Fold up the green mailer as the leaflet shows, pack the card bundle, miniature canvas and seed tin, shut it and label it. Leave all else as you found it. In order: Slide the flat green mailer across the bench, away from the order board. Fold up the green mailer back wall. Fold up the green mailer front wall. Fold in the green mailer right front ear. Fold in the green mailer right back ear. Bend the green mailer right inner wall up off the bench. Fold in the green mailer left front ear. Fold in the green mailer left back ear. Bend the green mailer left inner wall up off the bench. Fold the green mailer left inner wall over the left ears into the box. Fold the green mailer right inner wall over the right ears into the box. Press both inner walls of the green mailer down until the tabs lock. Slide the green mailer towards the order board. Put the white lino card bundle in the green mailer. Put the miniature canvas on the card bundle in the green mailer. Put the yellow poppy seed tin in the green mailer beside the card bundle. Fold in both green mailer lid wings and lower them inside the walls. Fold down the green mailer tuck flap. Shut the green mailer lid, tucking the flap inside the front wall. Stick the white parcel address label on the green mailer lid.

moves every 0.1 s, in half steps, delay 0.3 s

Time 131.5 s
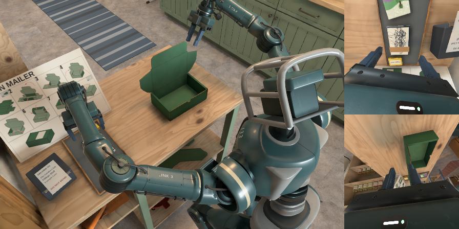C550 R522679503462587467565500424035e599658478 L422701395500600500411500454099e464659334

L506578506502472500500
L504576504500480500500
L504574504500488500494
L502552502
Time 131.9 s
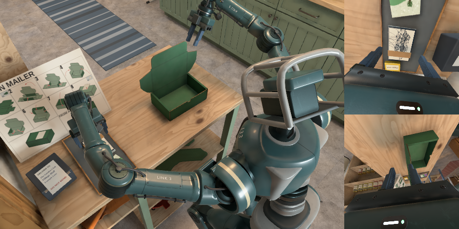C550 R522679503462587467565500424035e599658478 L423713396500600500421500439099e463663332

L500528500502498500484
hold
L500502500
hold
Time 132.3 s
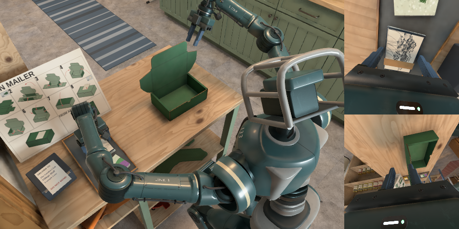C550 R522679503462587467565500424035e599658478 L424726396500600500426500433089e461668331

L502494500
L506452498e506476500
L516408498500504500500
L548402515500524500500
L579434534498546500500
L595464550498560500500
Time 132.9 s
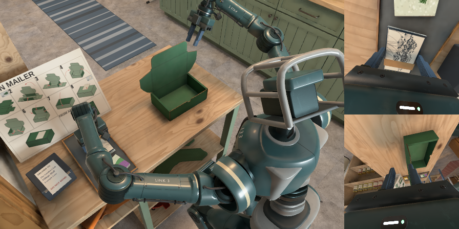C550 R522679503462587467565500424035e599658478 L424724396500600500426500433085e462667330

L597480558500566500500
L595488560500568500500e505482536
L593492560500566500500e507480542
L595492560500566500500e509480548
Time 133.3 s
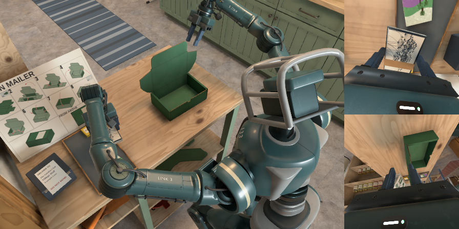C550 R522679503462587467565500424035e599658478 L438709402500600500410500455085e464661332

L597492562500564500500
L600492568500564500500
L600494572500560500500
L600496576500552500500
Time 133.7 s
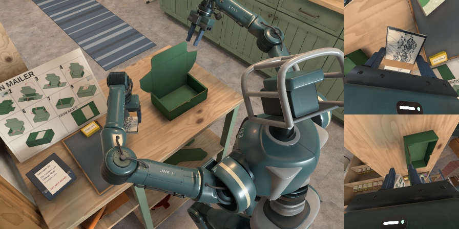C550 R522679503462587467565500424035e599658478 L458707415500600500400500503085e465657340

L598496580500544500500e534486587
L596500584500538498500e542488591
L594502586500536498500
L594502586500534500500
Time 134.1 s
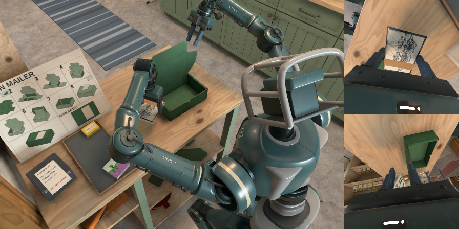C550 R522679503462587468565500424035e599658478 L479705430499600500410500544085e469655355

L594502586502532500500
L592502584502532500500
L584502576502530500500
L555500551500520500500
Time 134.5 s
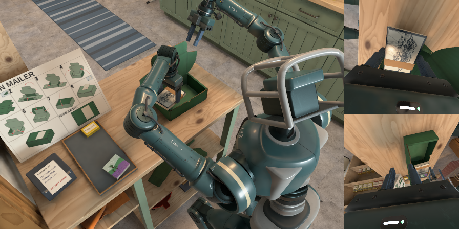C550 R522679503462587468565500424035e599658478 L499705448500600499426501567085e479653375

L522500522
L500498502502500500500
hold
L498498500
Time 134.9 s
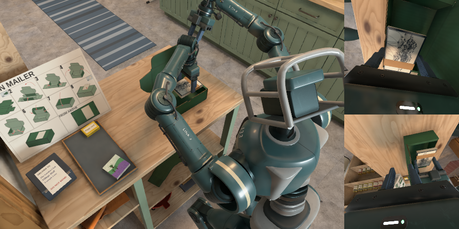C550 R522679503462587467565500424035e599658478 L516706463500600499441501580085e492656391

hold
L498506502
L492538510
L484574520
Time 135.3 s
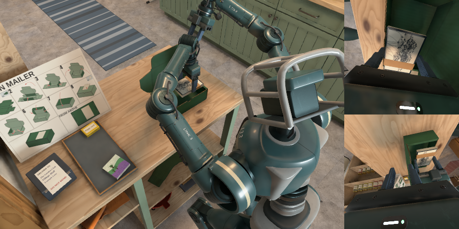C550 R522679503462587467565500424035e599658478 L516706463500600500441500581085e492656391

L486598516e492542514
L494594506
L500566500
L500536500500500500510
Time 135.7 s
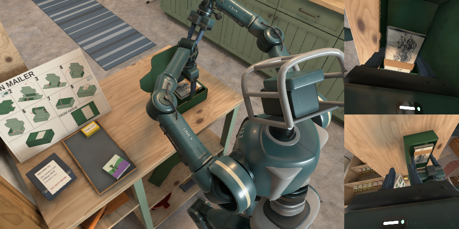C550 R522679503462587468565500424035e599658478 L514713465500600500441500581085e492660393

L500514500500500500506
hold
hold
L500490500
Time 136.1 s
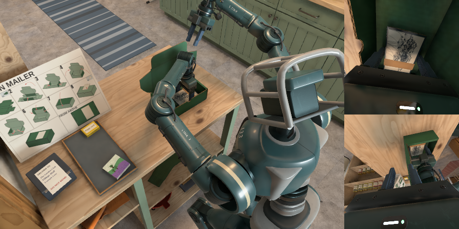C550 R522679503462587467565500424035e599658478 L513728466500600500441500580091e490666395

L500446500
L496400496
L482386478
L461406457500498500500
